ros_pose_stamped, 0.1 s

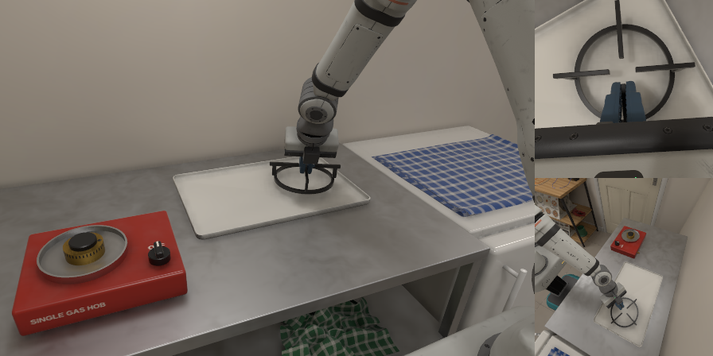R 653 -13 64, 44 -20 -87, -43 -90 -1, 5. Camera -44 416 464, 80 -38 -47, -41 -91 3
pose: {position: {x: 0.6534, y: -0.0125, z: 0.0640}, orientation: {x: 0.944, y: -0.215, z: 0.247, w: 0.050}}
gripper: {position: 0.0055}

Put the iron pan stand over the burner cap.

pose: {position: {x: 0.6427, y: 0.0210, z: 0.0877}, orientation: {x: 0.952, y: -0.176, z: 0.248, w: 0.041}}
gripper: {position: 0.0005}
